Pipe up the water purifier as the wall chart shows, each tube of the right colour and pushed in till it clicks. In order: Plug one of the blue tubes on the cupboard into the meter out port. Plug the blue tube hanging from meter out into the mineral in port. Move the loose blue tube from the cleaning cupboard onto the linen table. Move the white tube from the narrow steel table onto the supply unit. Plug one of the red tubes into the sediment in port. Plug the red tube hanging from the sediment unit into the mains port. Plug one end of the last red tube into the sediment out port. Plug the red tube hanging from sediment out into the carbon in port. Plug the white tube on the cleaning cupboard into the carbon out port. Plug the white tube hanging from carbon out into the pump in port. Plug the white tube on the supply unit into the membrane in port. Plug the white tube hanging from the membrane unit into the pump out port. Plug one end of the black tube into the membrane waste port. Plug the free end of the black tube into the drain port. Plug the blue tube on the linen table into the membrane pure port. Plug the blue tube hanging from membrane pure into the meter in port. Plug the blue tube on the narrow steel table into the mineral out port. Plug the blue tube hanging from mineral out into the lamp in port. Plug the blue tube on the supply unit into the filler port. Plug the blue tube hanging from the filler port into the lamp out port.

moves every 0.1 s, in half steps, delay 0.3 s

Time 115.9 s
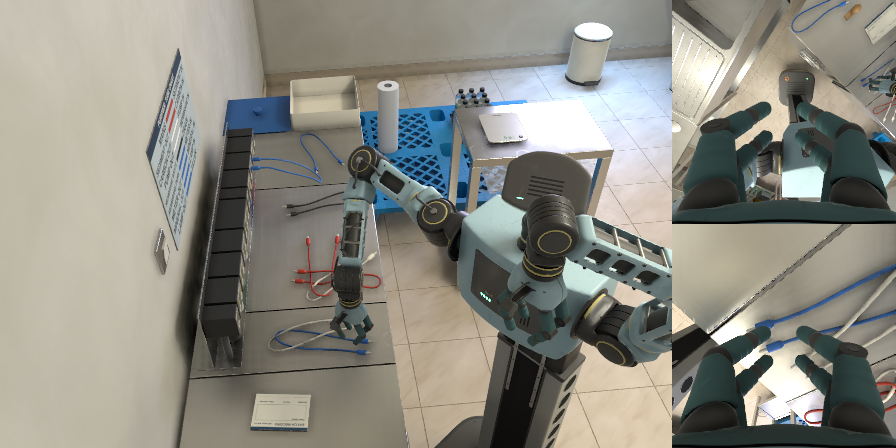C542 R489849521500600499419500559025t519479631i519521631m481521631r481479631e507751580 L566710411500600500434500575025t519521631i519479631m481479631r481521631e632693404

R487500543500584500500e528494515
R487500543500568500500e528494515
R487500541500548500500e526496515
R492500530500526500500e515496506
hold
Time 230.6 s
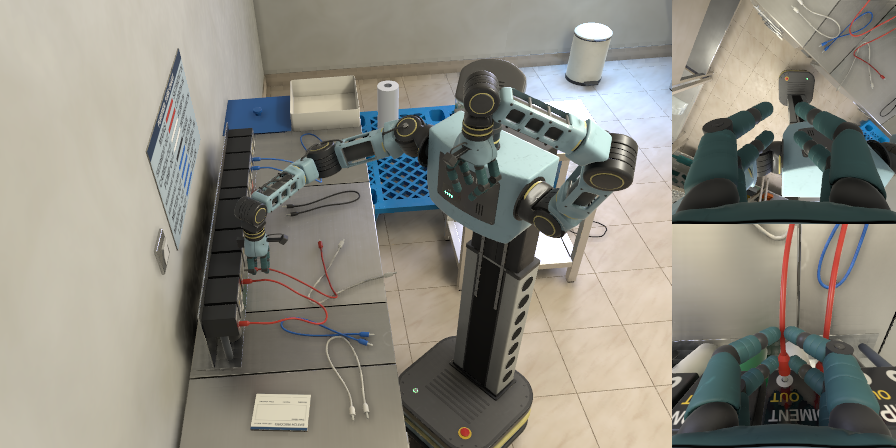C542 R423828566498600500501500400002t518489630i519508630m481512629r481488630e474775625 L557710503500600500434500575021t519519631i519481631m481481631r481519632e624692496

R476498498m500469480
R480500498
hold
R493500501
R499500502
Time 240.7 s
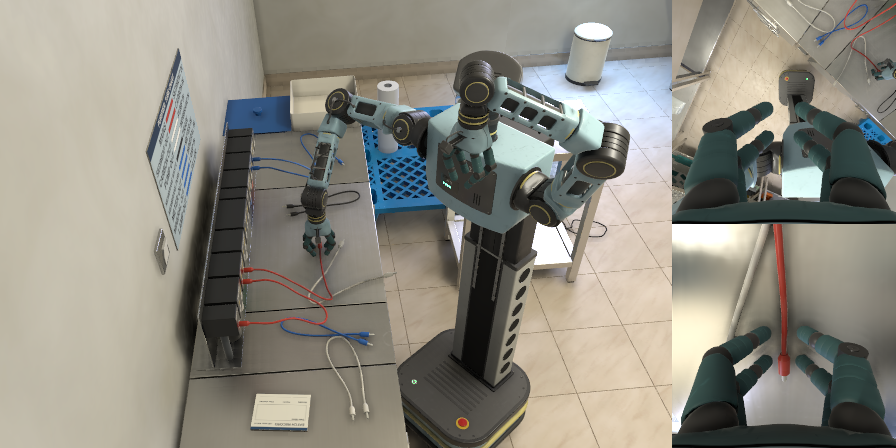C542 R464863621500600500400500494026t518479631i519521631m481521631r481479631e490761674 L557710513500600500435500576021t519519631i519481631m481481631r481519632e622692506

Rm500489498r500511498
hold
Rm500492498r500507498
Ri500499500m500496499
Rm500495499
hold
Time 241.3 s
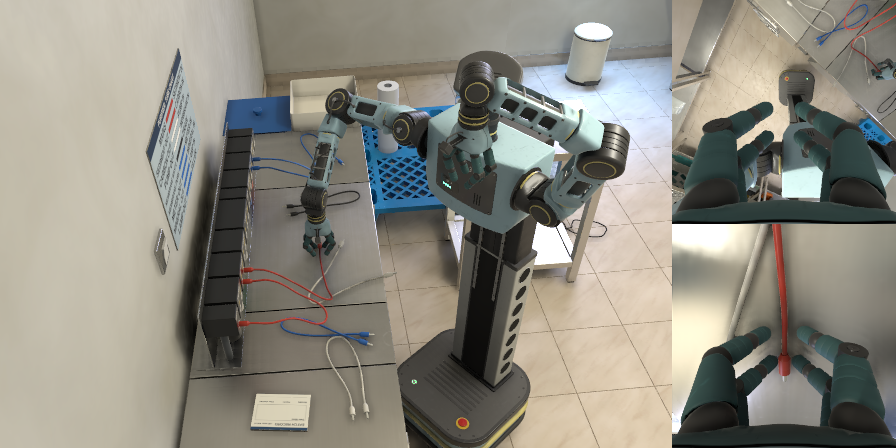C542 R464863621500600500400500495026t518479631i519521631m481515630r481486630e490761674 L556710513500600500435500576021t519519631i519481631m481481631r481519632e622693506

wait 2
R502508501502500501500t500505500i500496500m500502500r500497501
hold
Rm500502501r500498501
Rt500505500i500496500
Ri500496500
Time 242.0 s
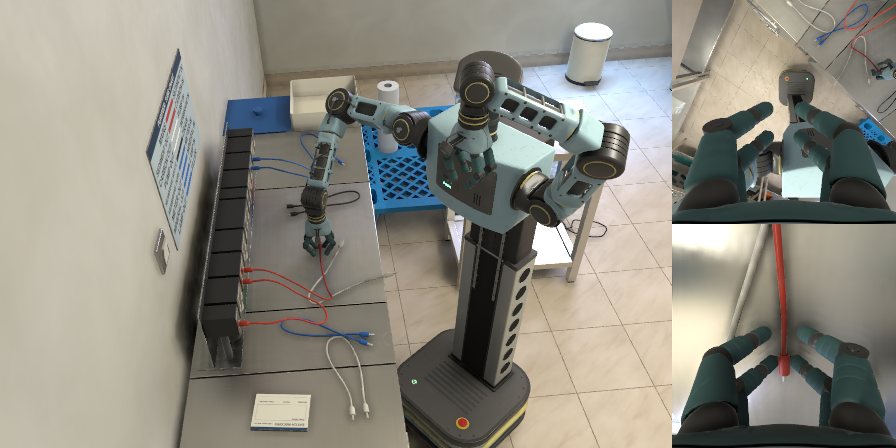C542 R464863621500600500400500495025t518480631i519521631m481515630r481485630e490761675 L557710513500600500435500576021t519519631i519481631m481481631r481519632e622692506

R499508502t500505500i500496500m500501500
Rt500505500i500496500
Rt500506500i500496500
R497508501i500496500
Rt500501499i500496500
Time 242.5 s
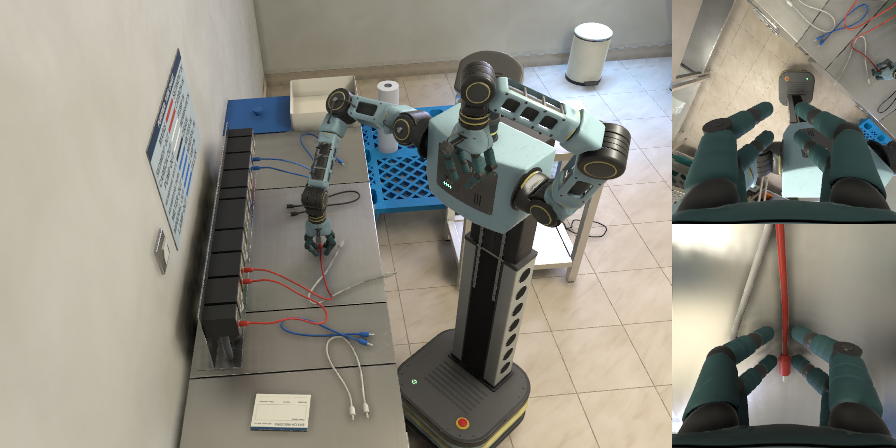C542 R465863621501600500400500495016t518483631i519515631m481516631r481484631e490761675 L557710513500600500435500576021t519519631i519481631m481481631r481519632e622692506

Ri500496500
Ri500496500
Ri500499500r500502500
Rt500505499i500494497m500493498r500510497
Rt500510497i500487494m500486495r500517494
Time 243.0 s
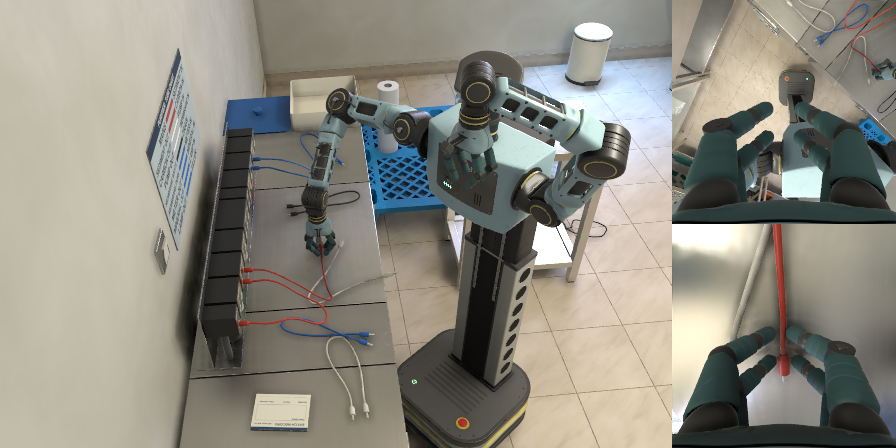C542 R465863620501600500400501495009t518484631i519510631m481516630r481483631e490761674 L557710513500600500435500576021t519519631i519481631m481481631r481519632e622693506

Rt500512495i500484491m500482492r500521491
Ri500485492m500484493
Rr500517493
hold
hold
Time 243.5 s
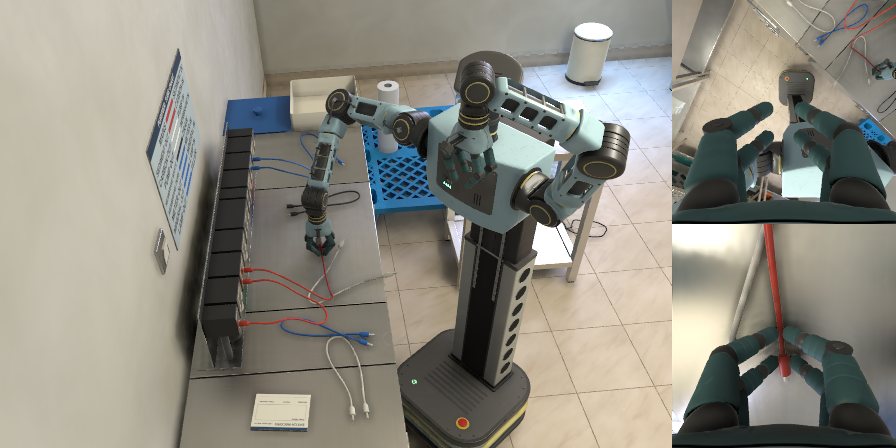C542 R465864620500600500400500495003t518487630i519507629m481513630r481487630e490761674 L557710513500600500435500576021t519519631i519481631m481481631r481519632e622693506

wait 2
R499500502
R498474499500496500500
R494446494500490500500
R486424476502466501500
R477420455502444501500
R468426434502428501500
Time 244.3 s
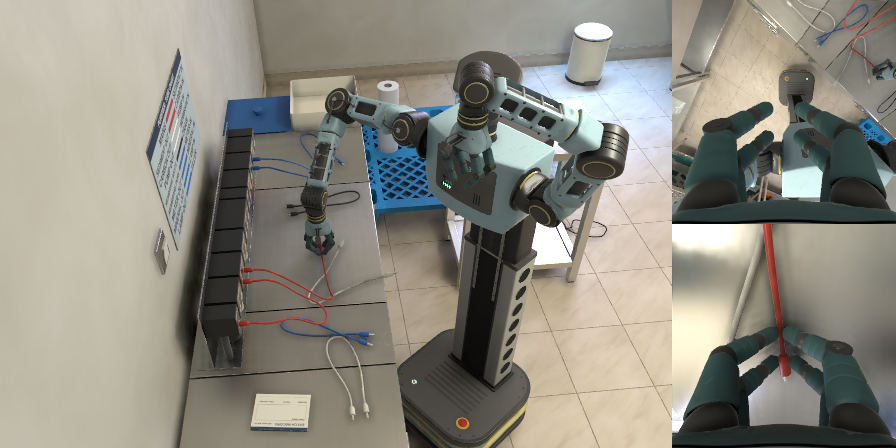C542 R464862620500600500400501493003t518487630i519506629m481513630r481487630e490761675 L556710513500600500435500576021t519519631i519481631m481481631r481519632e622693506

R461432421500420500500
R455438416500420500500
R453440415502420501500e468550446
R453438415501420503500e468546439
R455436416501420503500e467540431
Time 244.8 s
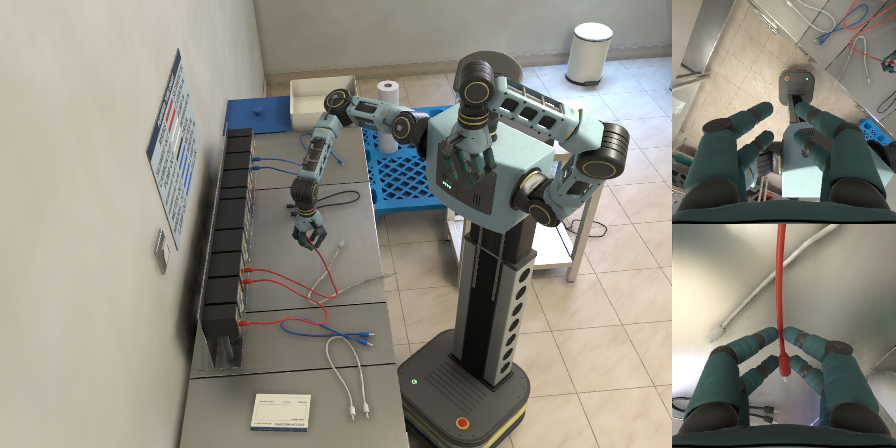C542 R457845608500600501414500449003t518487630i519506629m481513630r481487630e488761673 L556710513500600500435500576021t519519631i519481631m481481631r481519632e622692506

R457438417501420503500e468536425
R454442418501420503500e468528418
R445454426501424503500
R434470441499430502500
R427490462499454502500
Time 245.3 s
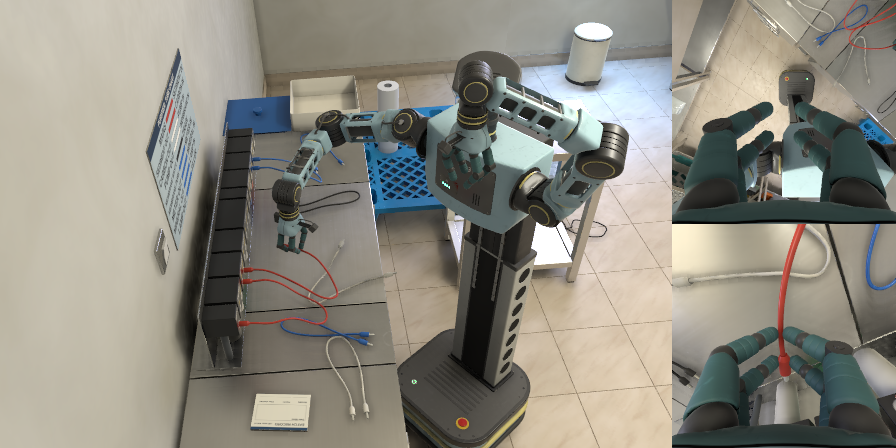C542 R445832590498600501460500408003t518487630i519506629m481513630r481487630e481771659 L556710513500600500435500576021t519519631i519481631m481481631r481519632e622692506

R428506481499478502500
R451510493
hold
R495502502501500503500
hold
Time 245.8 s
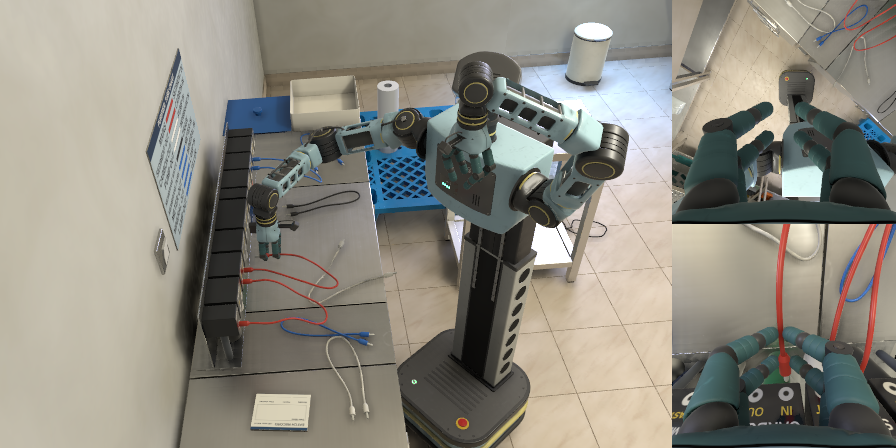C542 R430828579499600500498500400003t518487630i519506629m481513630r481488630e476774643 L556710513500600500435500576021t519519631i519481631m481481631r481519632e622693506

hold
R490500501499506502500t500513495i500482490m500480491r500520490
R477500501499508502500t500521489i500472481m500470482r500530481
R472498501499508502500t500522489i500470480m500468481r500532480
R478498499i500470479m500469480
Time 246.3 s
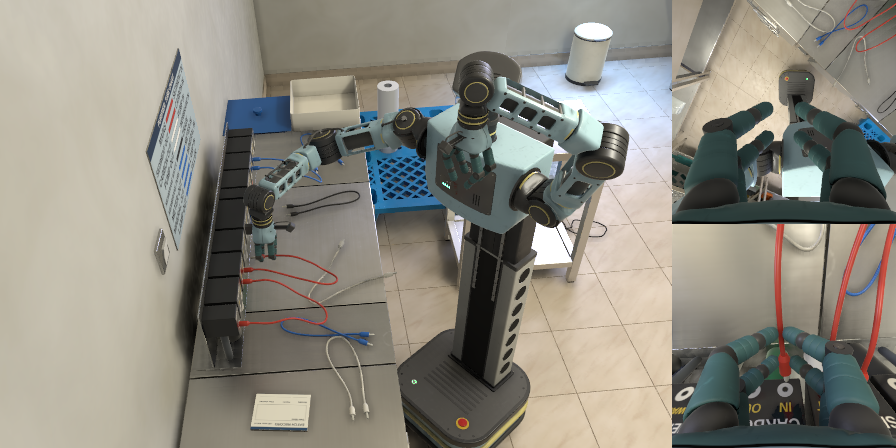C542 R428828579498600500498500400003t518487630i519506629m481513630r481488630e475775641 L556710513500600500435500576021t519519631i519481631m481481631r481519632e623693506

R482498499r500532480
R484498500t500522488m500469480
R481498501
R479498500
R478498499
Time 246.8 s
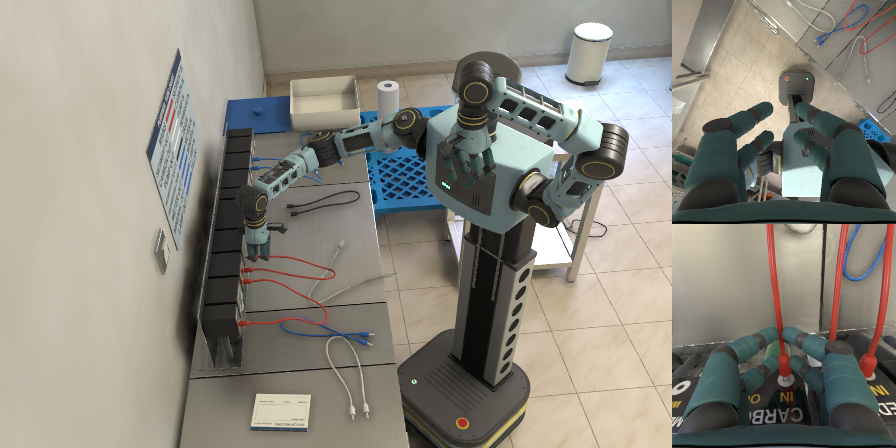C542 R423829579497600500494500400003t518487630i519506629m481512630r481488630e475774637 L556710513500600500435500576021t519519631i519481631m481481631r481519632e622693506

R475500500
R477500501
R484500500
R490500501
R497500501
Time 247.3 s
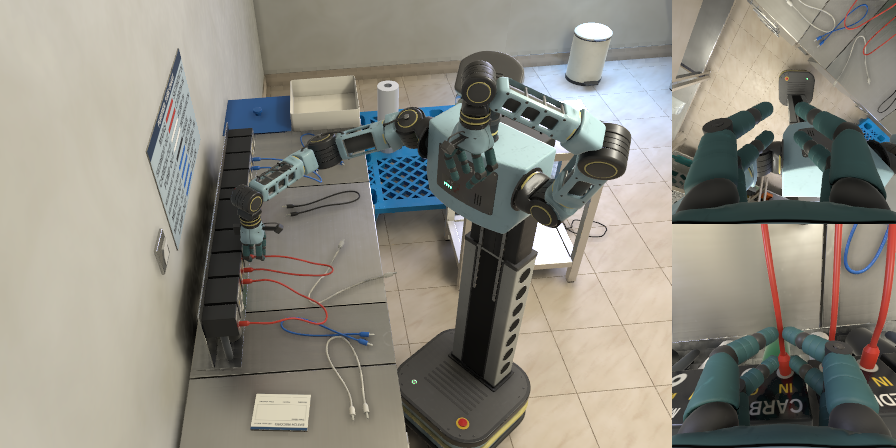C542 R420828579498600500495500400003t518487630i519506629m481512630r481488630e474774634 L557710513500600500435500576021t519519631i519481631m481481631r481519632e622693506

R499500502
hold
hold
hold
hold
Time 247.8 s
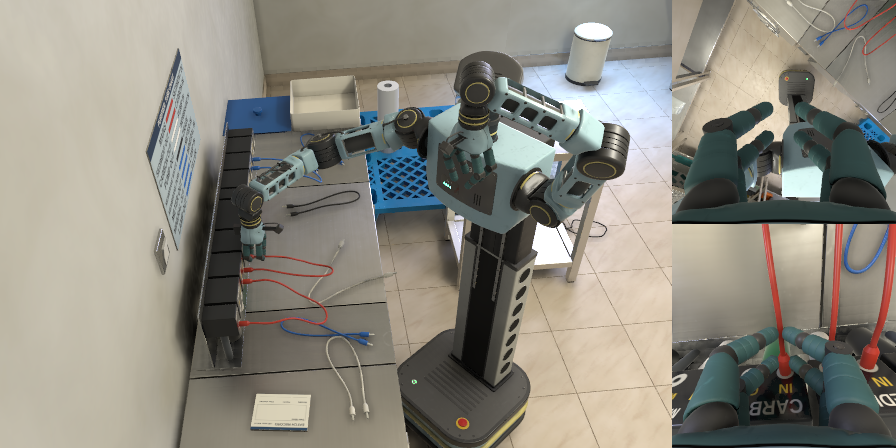C542 R420828579497600500494500400003t518487630i519506629m481512630r481488630e474774634 L556710513500600500435500576021t519519631i519481631m481481631r481519632e622693506

R497500501498500499500t500522489m500469481
Rt500515493i500480487m500477488r500524487
Rt500502499i500499498m500494497r500506497
Rt500493501i500513502m500507501r500493501
Rt500491501i500516502m500509501r500491501
Rt500491502i500515503m500510502r500491502
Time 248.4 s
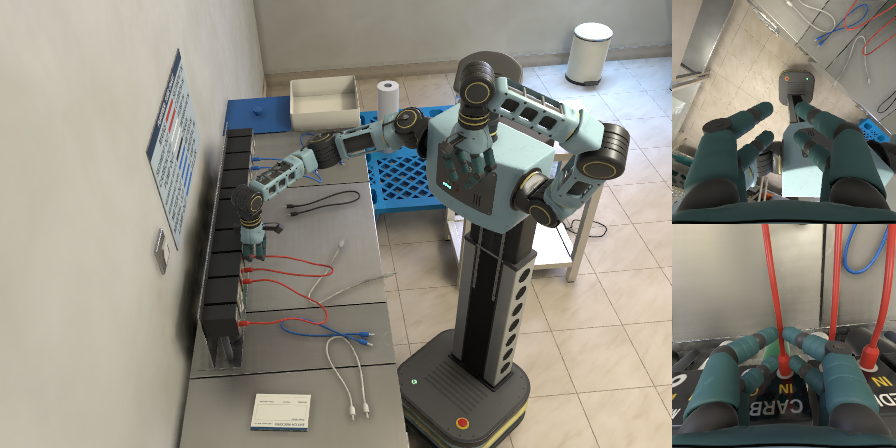C542 R420828579497600500494500400003t518487630i519506629m481512630r481488630e474774634 L557710513500600500435500576021t519519631i519481631m481481631r481519632e622693506

Rt500496501i500508501m500506501r500494501
Ri500502500m500502500r500498500
hold
Rm500499500r500501500
hold
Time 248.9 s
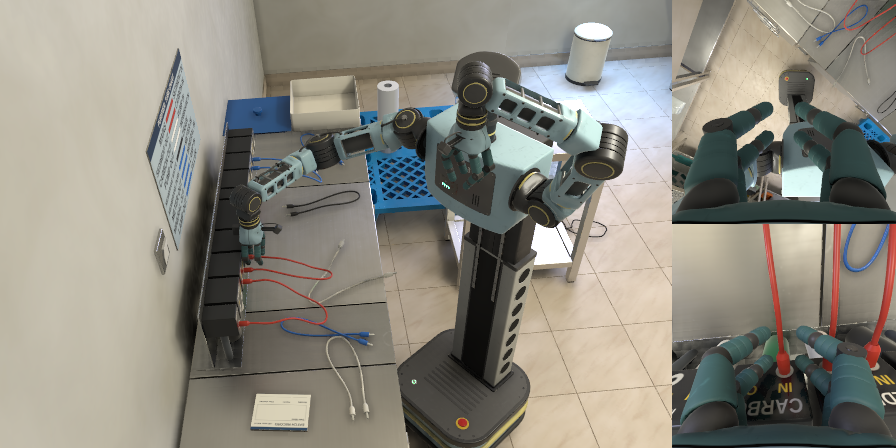C542 R419829579497600500494499400027t518478631i519521631m481521631r481479631e474774634 L556710512500600500435500576021t519519631i519481631m481481631r481519632e622693506

hold
R504494500
R512470502
R527442506500504500500
R553432516500524500500
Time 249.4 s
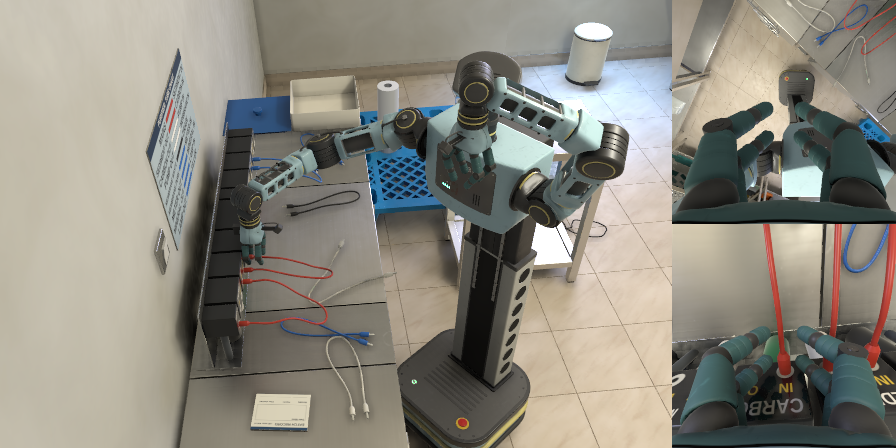C542 R419828579497600500494499400026t518478631i519521631m481521631r481479631e474774635 L556710513500600500435500576021t519519631i519481631m481481631r481519632e622693506

R579438530501546498500
R597464551501566498500
R605488570499578497500e529478605
R609506583500582496500e537462612
R610510586498584495500
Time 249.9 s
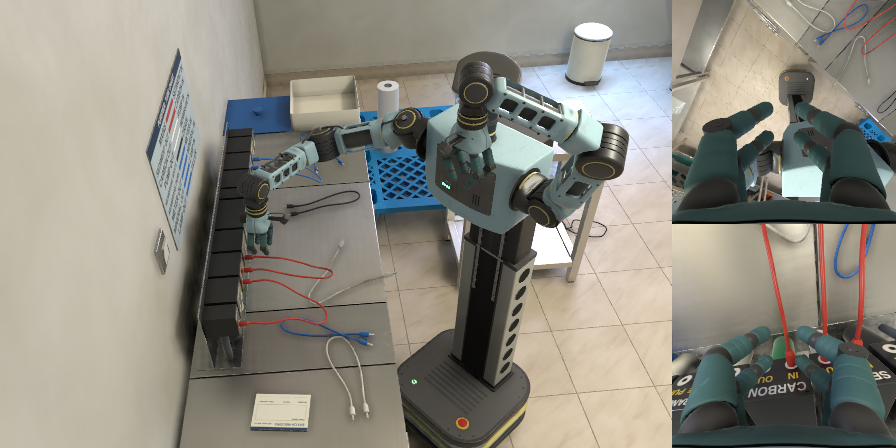C542 R427818581497600500482499402026t518478631i519521631m481521631r481479631e475772642 L556710513500600500435500576021t519519631i519481631m481481631r481519632e623693506

R610512586498586495500
R611512584498586495500
R609516581498586495500
R603526578498586495500
R588554565498586495500
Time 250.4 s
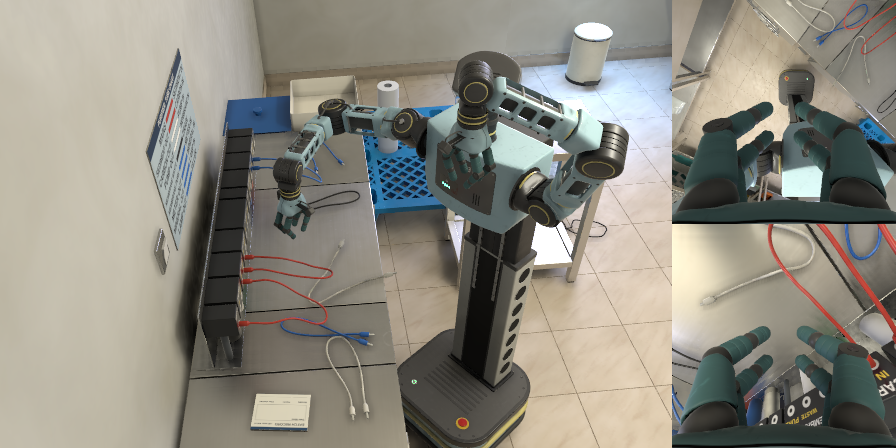C542 R451818598497600500428498431026t518478631i519521631m481521631r481479631e484762667 L556710513500600500435500576021t519519631i519481631m481481631r481519632e622693506

R571584553498584495500
R558606544499584497500
R550614537499580497500
R544604531498562499500
R538584526498538499500
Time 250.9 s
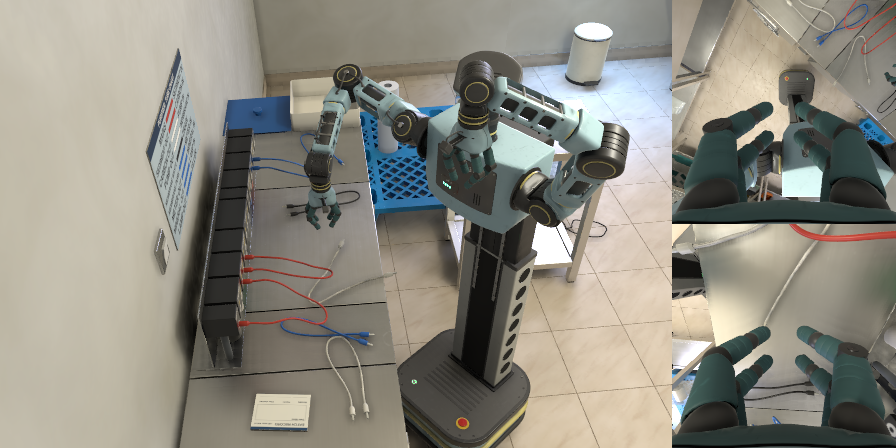C542 R472828613499600500401499490026t518478631i519521631m481521631r481479631e496744680 L557710513500600500435500576021t519519631i519481631m481481631r481519632e622693506

R525550516500518500500
hold
hold
hold
hold
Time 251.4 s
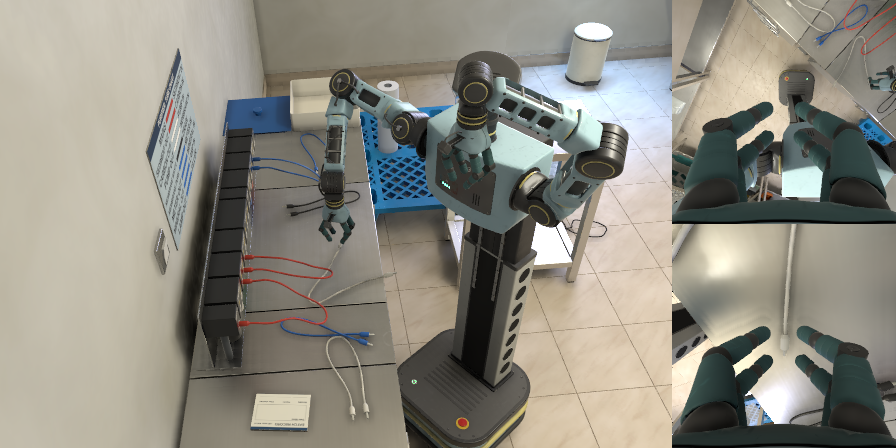C542 R480849620501600499405501532026t518478631i519521631m481521631r481479631e494747679 L556710513500600500435500576021t519519631i519481631m481481631r481519632e622693506

hold
hold
R502500501
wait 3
R500518500
R497536501499498502500
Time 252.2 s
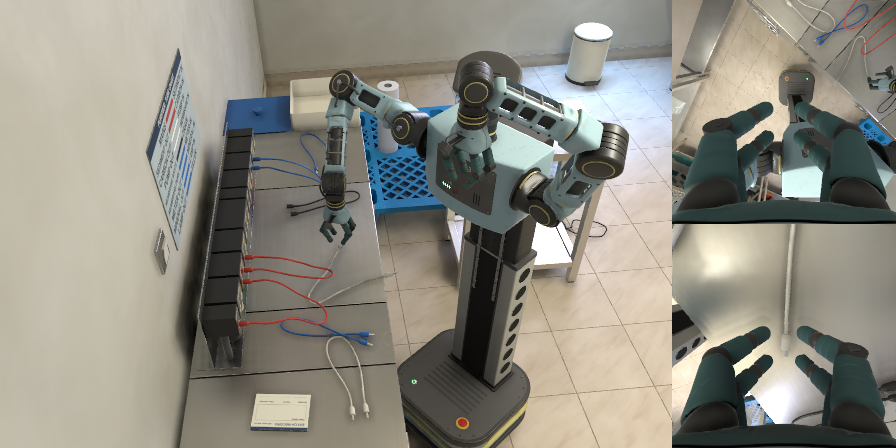C542 R480850620501600500405501533026t518478631i519521631m481521631r481479631e494748679 L556710513500600500435500576021t519519631i519481631m481481631r481519632e622693506

R497548501
R499550502
R500552500
R503548499
R504534500
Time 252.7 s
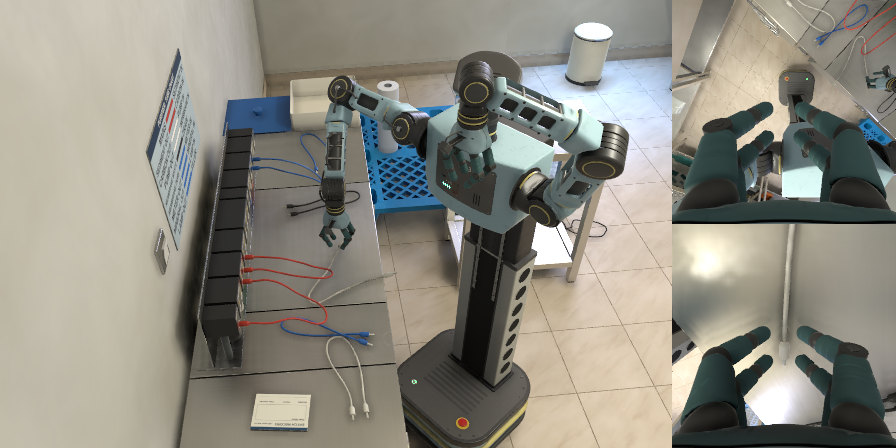C542 R480857620500600500405500532026t518478631i519521631m481521631r481479631e493752678 L556710513500600500435500576021t519519631i519481631m481481631r481519632e622693506

hold
hold
hold
hold
R502508501500500500500m500493500r500507500
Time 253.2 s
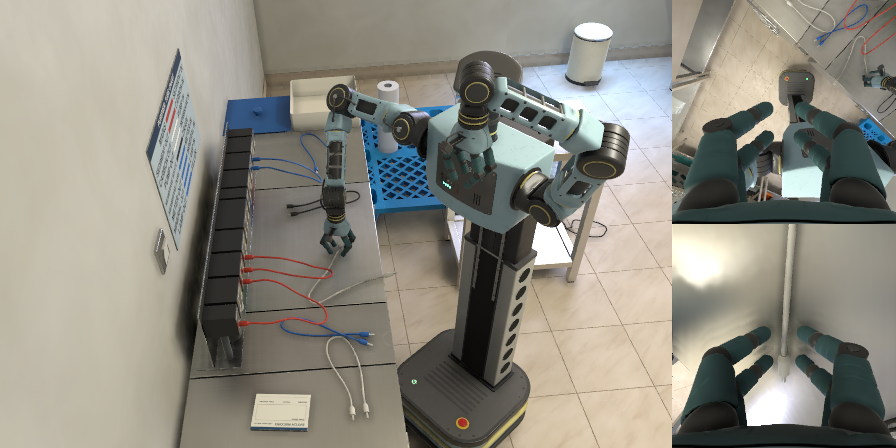C542 R480863620500600500405500532026t518479631i519521631m481521631r481480631e491758676 L557710513500600500435500576021t519519631i519481631m481481631r481519632e622692506

Rm500490498r500511498
hold
Rm500494499r500507498
Rm500496500r500504499
R499506502m500495500r500505499
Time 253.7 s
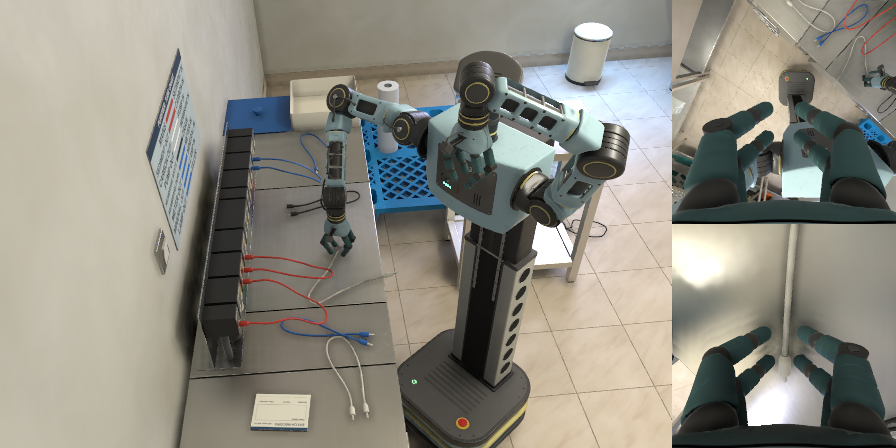C542 R480864620500600500405500532026t518479631i519521631m481516630r481484630e491758676 L557710512500600500435500576021t519519631i519481631m481481631r481519632e622693506

Rr500506499
hold
Rr500507498
hold
hold
Rt500504500i500496500m500501500r500499500
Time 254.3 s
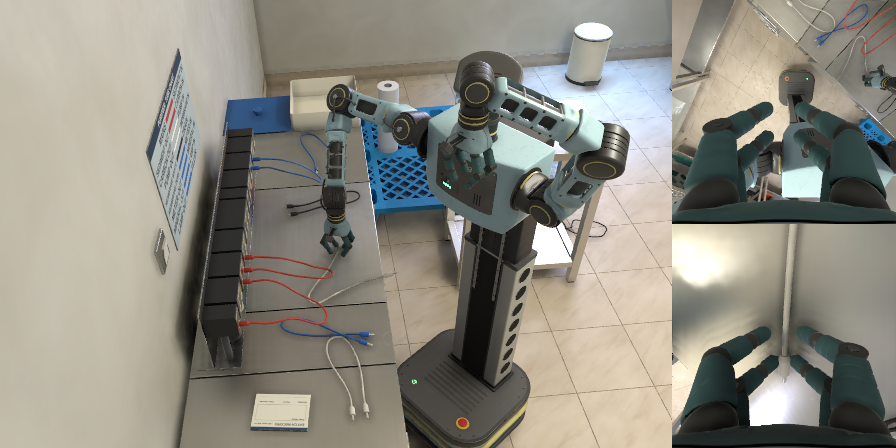C542 R480864620500600500405500532026t518479631i519521631m481514631r481487630e491758676 L556710512500600500435500576021t519519631i519481631m481481631r481519632e622693506

hold
Rt500505500
Rt500505500i500496500r500499500
Ri500496500m500501500
Rt501500500i500496500
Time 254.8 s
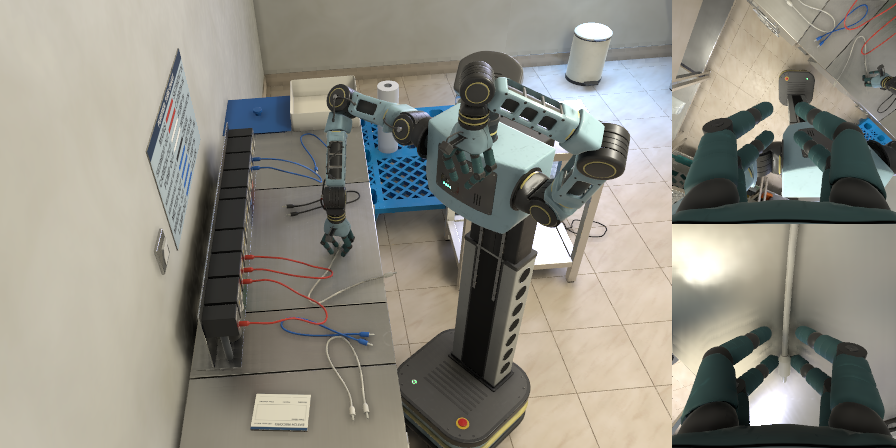C542 R480864620500600500405500532023t518480631i519519631m481515631r481486631e491758676 L557710513500600500435500576021t519519631i519481631m481481631r481519632e622693506

Ri500496501
Ri500496501m500501501r500499501
Ri500496500
Ri500495500
Ri500495500
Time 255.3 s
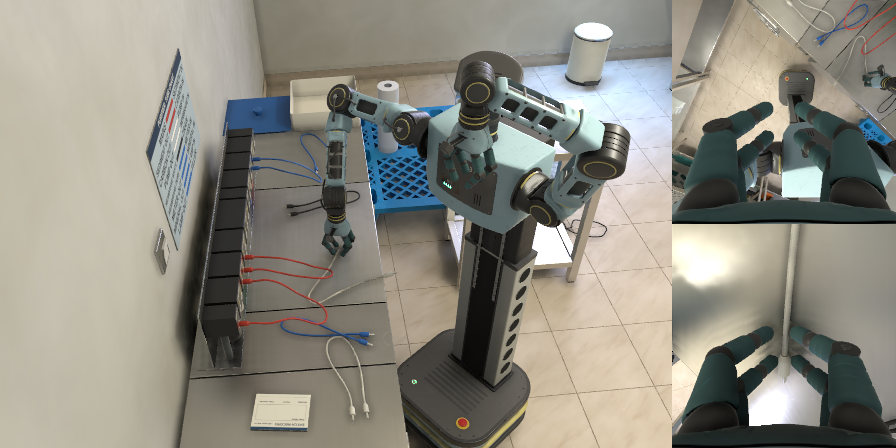C542 R480864620500600499405500531016t519482631i519514631m481516630r481485631e491758676 L557710513500600500435500576021t519519631i519481631m481481631r481519632e622693506

Ri500495500
Ri500495500
Rt499500500i500495500
Ri500495500
Ri500495500
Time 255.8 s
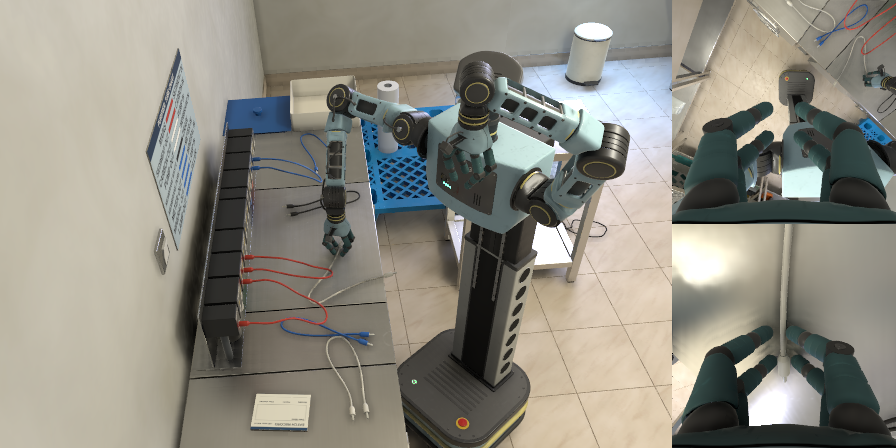C542 R480863620500600500405500532012t519481631i519510631m481516631r481484631e491758676 L557710513500600500435500576021t519519631i519481631m481481631r481519632e622693506

Ri500494500m500501500
hold
Ri500494500
Rt500505498i500493496m500492497r500508497
Rt500510497i500486492m500484494r500516494
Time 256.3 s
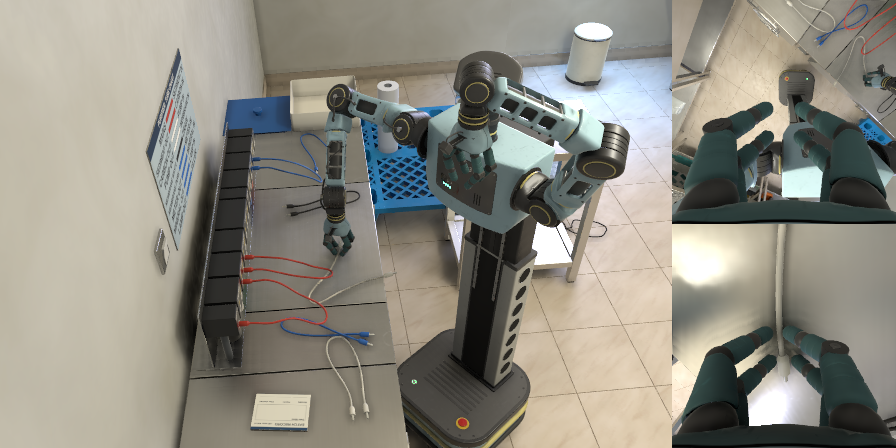C542 R480863620500600500405500532009t518481631i519506632m481516631r481484631e491758676 L556710513500600500435500576021t519519631i519481631m481481631r481519632e622693506

Rt500513495i500482488m500480491r500521490
Ri500483490r500519492
Rm500484493
hold
hold
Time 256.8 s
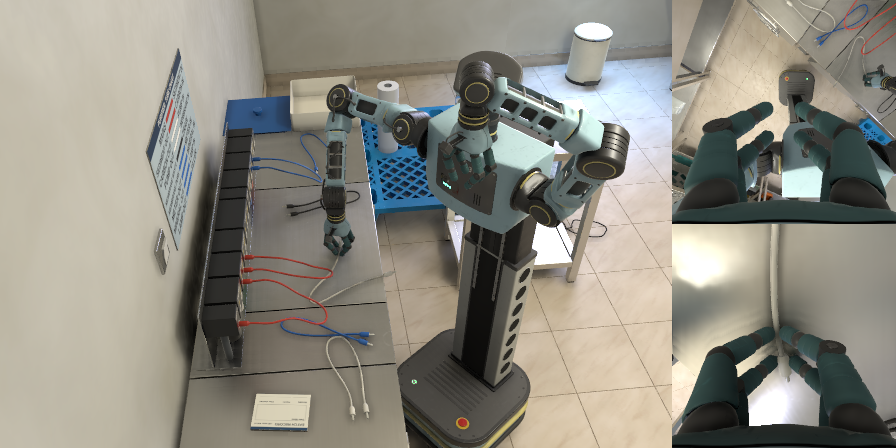C542 R480864620500600500405500532003t518484630i519503630m481512630r481486630e491758676 L556710513500600500435500576021t519519631i519481631m481481631r481519632e622693506

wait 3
R499470502
R494430503500496500500
R482386504500478500500
R476362507500458500500
R468350508500442500500e547412526
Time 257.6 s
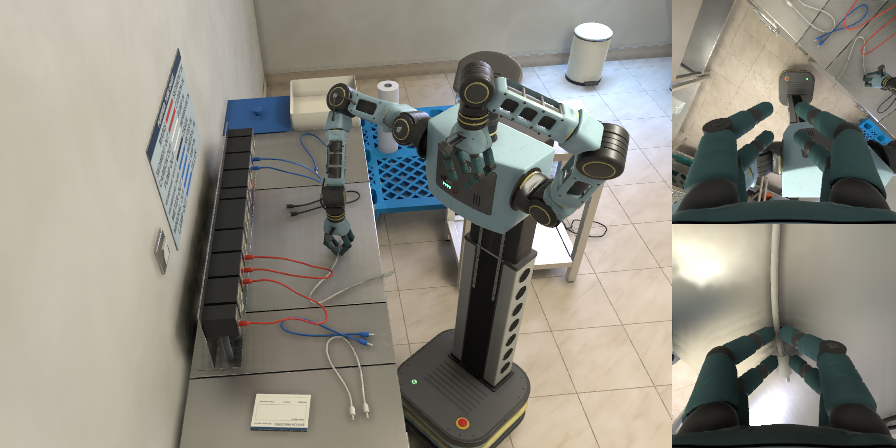C542 R479861620500600500405500532003t518484630i519503630m481512630r481487630e491757676 L556710513500600500435500576021t519519631i519481631m481481631r481519632e622693506

R465346510503432499500
R463346509504426500500
R466348508509424500500
R471346507522426505500
R477346505534426512500
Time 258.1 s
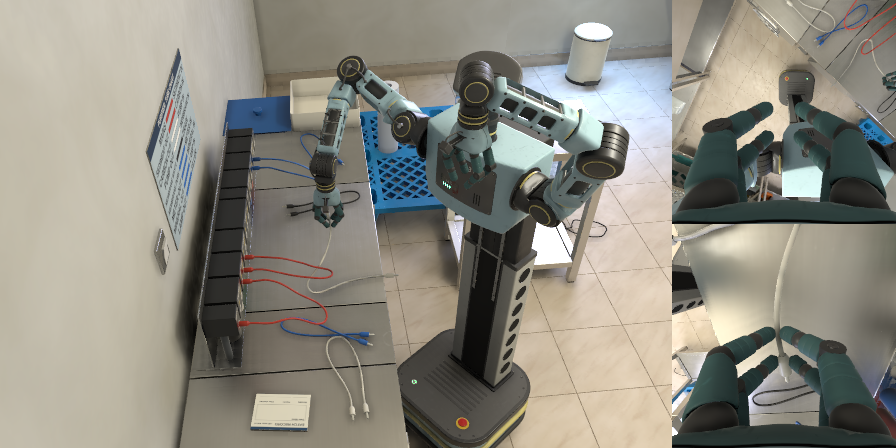C542 R472830622499600500400499495003t518484630i519503630m481512630r481487630e500738681 L556710513500600500435500576021t519519631i519481631m481481631r481519632e622692506

R480346503540426522500
R482346504540426527500
R484346505537428532500
R484346507533428535500e521478503
R484344507531434540500e540462506
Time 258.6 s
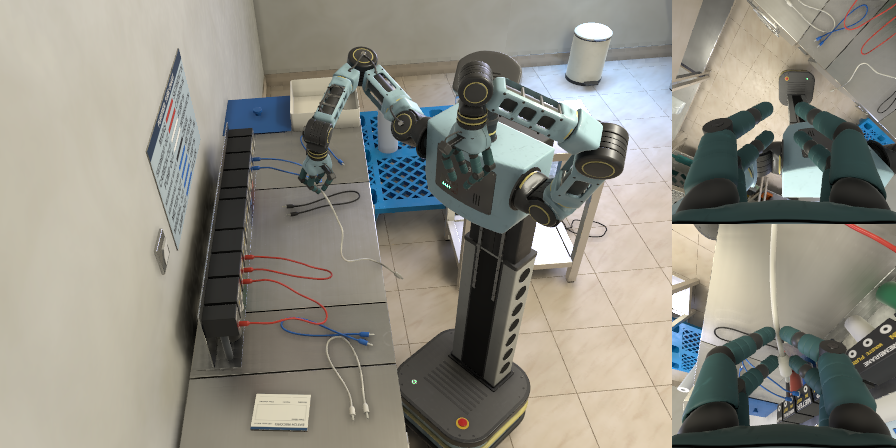C542 R465796623486597517419498441003t518484630i519503630m481512630r481487630e505732683 L556710513500600500435500576021t519519631i519481631m481481631r481519632e622692506

R485346506527442542500e551458507
R488346498523464545500e551438494
R492346486521482544500e539424476
R497350464519494540500e527408451
R501358444514498533500e521404436
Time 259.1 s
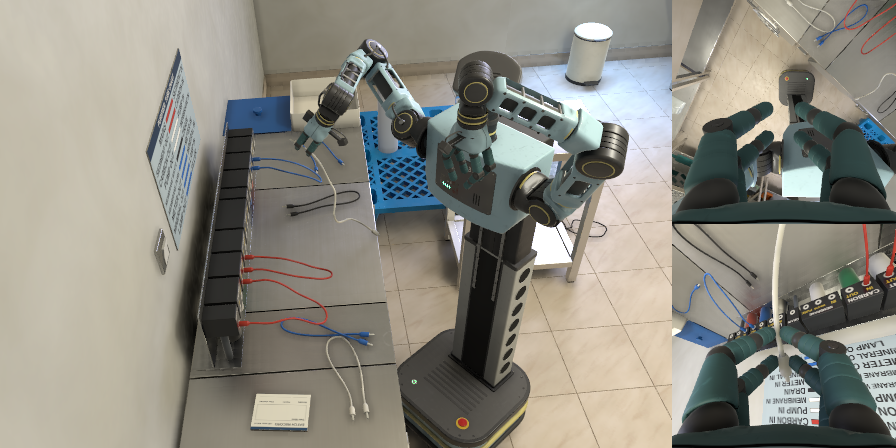C542 R460761625449583523459499409003t518484630i519503630m481512630r481487630e511726684 L556710513500600500435500576021t519519631i519481631m481481631r481519632e622692506

R505378437509500521500e512418433
R509402443e502440442
R508440465
R506472485499498502500
R503492499499498502500
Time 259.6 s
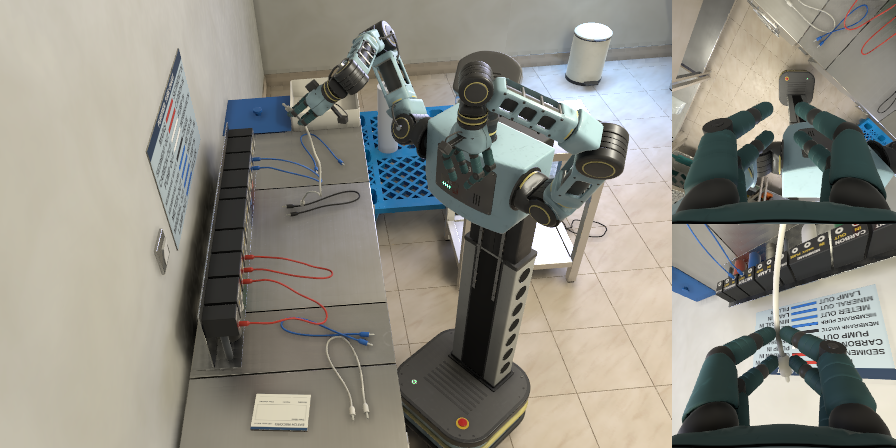C542 R459730616430565529462501408003t518484630i519503630m481512630r481487630e517707674 L556710512500600500435500576021t519519631i519481631m481481631r481519632e622692506

hold
hold
hold
hold
hold
